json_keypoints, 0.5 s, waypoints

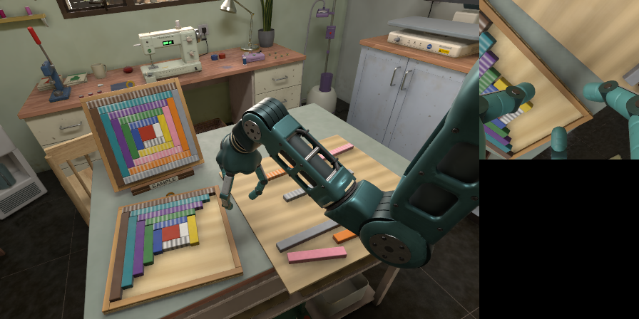R 443 67 136, 5 11 -99, -99 11 -4, 58, tips 0 -38 153, 32 19 153, -32 19 153. Base. Camera 73 330 583, 64 -48 -60, -64 -76 -7
{"arm": {"points": [436.5, 53.5, 254.7, 482.0, 62.2, 137.2, 404.2, 71.1, 133.9], "thumb": [0.0, -37.7, 152.6], "index": [32.4, 18.7, 152.6], "middle": [-32.4, 18.7, 152.7]}, "base": [0.0, 0.0, 0.000]}

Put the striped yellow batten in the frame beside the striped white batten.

{"arm": {"points": [331.7, -94.8, 231.3, 365.6, -114.1, 111.3, 301.2, -69.7, 111.4], "thumb": [0.0, -37.8, 152.5], "index": [32.5, 18.7, 152.5], "middle": [-32.5, 18.8, 152.7]}, "base": [0.1, 0.0, 0.000]}
